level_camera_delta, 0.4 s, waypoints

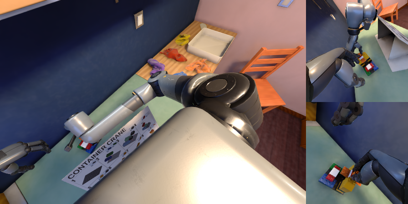R -379 581 164, -2 100 0, -93 -2 37, 7, tips 16 32 124, 24 55 125, 6 55 125, -14 43 56. L -455 488 30, 3 100 0, -44 1 -90, 50, tips 17 -13 124, 27 -80 124, 6 -80 125, -13 -40 67. Base. Camera 738, 0 86 51, 100 0 0

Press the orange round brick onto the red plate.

R500502500500500500493t502514496i499491497m500497499r500499500 L500500501499500500501t500500499i500500500m500500500r500500500 B500500500
